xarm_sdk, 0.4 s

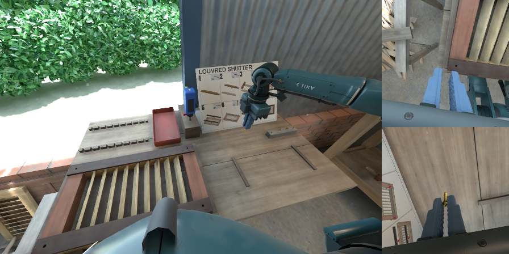R 494 -303 112, 0 -1 -100, -100 -8 0, 8. L 259 385 205, 0 -1 -100, 0 -100 1, 13. Base. Head -9 43. Camera 111 -12 495, 72 -11 -68, -15 -99 0
right.set_servo_cartesian([494.1, -303.0, 111.9, -179.9, -0.4, -85.3])
right.set_gripper_position(62)
left.set_servo_cartesian([258.8, 384.9, 205.3, 179.5, 0.1, -0.1])
left.set_gripper_position(100)
base.move(0.0, 0.0, 0.0)
head.move(-8.7, 43.0)

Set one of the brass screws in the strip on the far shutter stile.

right.set_servo_cartesian([480.6, -179.3, 111.9, -180.0, -0.1, -85.3])
right.set_gripper_position(2)
left.set_servo_cartesian([258.9, 384.9, 205.3, 179.5, 0.1, -0.1])
base.move(-0.2, 0.0, 0.0)
